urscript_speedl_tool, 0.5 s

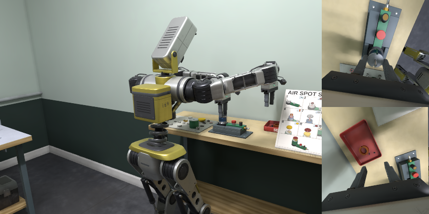R 594 383 1514, 0 100 0, -73 0 -69, 50. L 335 435 1535, 0 100 0, -63 0 -78, 44. Base. Camera 536, -1 23 97, 100 6 0

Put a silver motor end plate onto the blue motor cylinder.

speedl(in_tool([0.000, 0.000, 0.000, 0.00, 0.00, 0.00]), a=5) # right
rq_move(138) # right
speedl(in_tool([0.000, 0.000, 0.009, 0.00, 0.00, 0.00]), a=5) # left
rq_move(120) # left
set_base([0.000, 0.000, 0.000])
